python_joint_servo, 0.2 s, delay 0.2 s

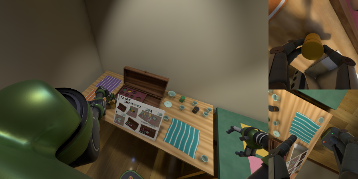R joints 16 15 120 36 -97 141, 563 -281 374, 17 3 -98, -77 -62 -15, 84, tips 0 -51 146, 12 50 147, -12 50 147. L joints 50 40 27 43 -71 77, 507 617 61, 0 0 -100, 80 -60 0, 40, tips 0 29 145, 12 -29 147, -12 -29 146. Torso joints 775. Base. Head 35 46. Camera 101 49 981, 56 40 -73, 58 -82 0
right.servo_j([0.281, 0.269, 2.099, 0.622, -1.700, 2.455])
right.gripper.move(0.084)
right.move_thumb(0.000, -0.051, 0.146)
right.move_index(0.012, 0.050, 0.147)
right.move_middle(-0.012, 0.050, 0.147)
left.servo_j([0.872, 0.697, 0.476, 0.751, -1.231, 1.347])
left.gripper.move(0.040)
left.move_thumb(0.000, 0.029, 0.145)
left.move_index(0.012, -0.029, 0.147)
left.move_middle(-0.012, -0.029, 0.146)
torso.move(0.775)
base.move(0.000, 0.000, 0.000)
head.move(0.614, 0.811)

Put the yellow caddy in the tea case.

right.gripper.move(0.085)
right.move_index(0.012, 0.051, 0.147)
right.move_middle(-0.012, 0.051, 0.147)
left.servo_j([0.876, 0.481, 1.085, 0.699, -1.528, 1.609])
left.gripper.move(0.026)
left.move_thumb(0.000, 0.018, 0.142)
left.move_index(0.012, -0.020, 0.145)
left.move_middle(-0.012, -0.020, 0.144)
